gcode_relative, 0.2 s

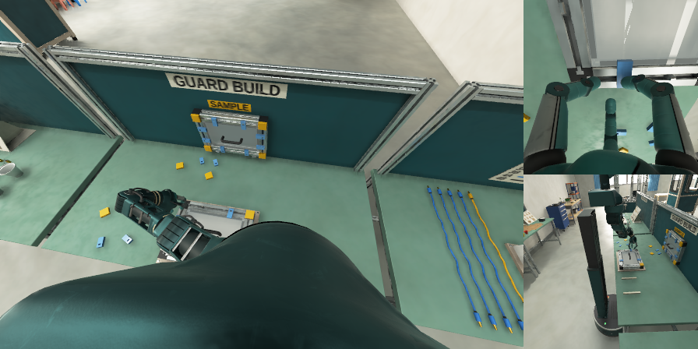R 278 456 77, -1 -1 -100, -88 47 1, 37, tips 0 -27 152, 23 14 151, -23 14 153. Base. Camera 95 13 842, 52 12 -85, 22 -97 0

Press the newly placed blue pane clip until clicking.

G91 G1 X-0.2 Y0.3 Z2.8 A0.0 B0.0 C0.0 S47.5
M100 (thumb) 0.0 -7.5 1.0
M100 (index) 7.5 3.9 0.6
M100 (middle) -6.1 3.2 -0.1
